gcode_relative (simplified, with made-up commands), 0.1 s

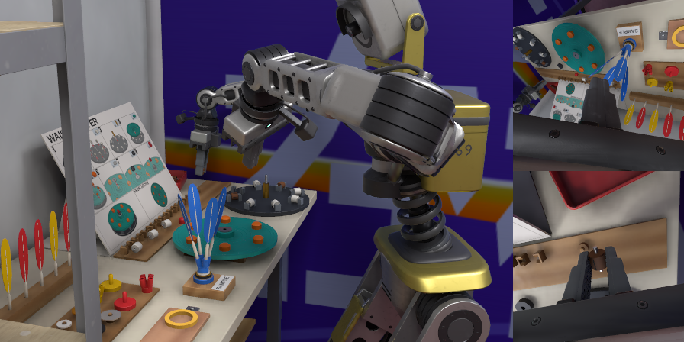R 380 -619 68, 12 -2 -99, -35 -94 -3, 18. L 310 99 291, 6 -57 -82, 77 55 -33, 0. Base. Camera 416 1164 582, -10 -95 -28, -99 11 1

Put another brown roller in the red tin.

T1 G91 G1 X22.7 Y-10.3 Z-1.5 A-0.7 B-1.3 C2.8 S0.4
